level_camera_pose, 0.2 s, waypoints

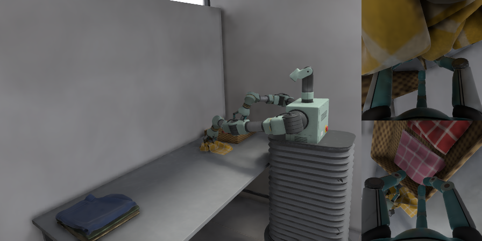R 429 562 2084, -36 89 28, 69 46 -56, 30, tips 0 -45 146, 10 6 147, -10 6 146. L 166 677 2016, -32 80 51, -86 -1 -52, 44, tips 0 30 147, 25 -15 147, -26 -15 147. Base. Camera 1492, -2 24 97, 100 8 0
R607641771464589528569546444030t500500500i500500500m500500500 L541669754468580551414499448044t500500500i500500500m500500500 B500500500

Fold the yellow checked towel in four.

R607641771464589528569546444029 L541669754469580552414499449044 B500499500
